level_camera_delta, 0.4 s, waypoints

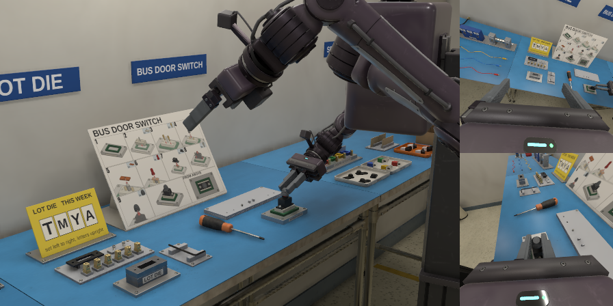R 165 524 1546, -66 50 -56, -64 0 77, 19. L -28 182 942, -55 64 53, 59 -16 79, 110. Base. Camera 1510, 0 26 97, 100 0 0

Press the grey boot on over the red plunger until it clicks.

R502504501500500500490 L500500499500500500500 B500500500
